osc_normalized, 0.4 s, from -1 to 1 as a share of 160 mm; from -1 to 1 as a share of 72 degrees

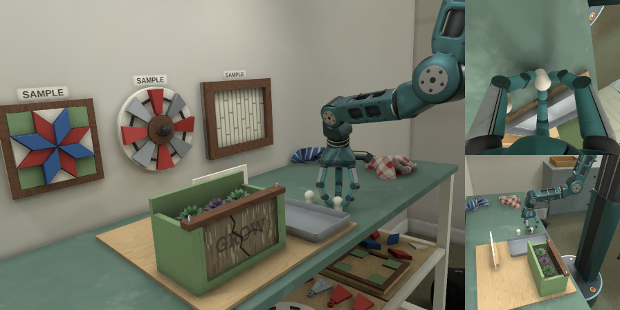R 407 -74 28, -11 26 -96, -38 88 28, 23, tips 0 -21 153, 17 10 152, -17 10 152. Base. Camera -13 751 361, 68 -70 -21, -72 -69 -7

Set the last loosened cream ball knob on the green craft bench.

[0.001, -0.001, -0.004, 0.000, 0.000, 0.000, 0.58, 0.000, -0.074, 0.021, 0.103, 0.034, 0.033, -0.086, 0.029, 0.027, 0.000, 0.000, 0.000]
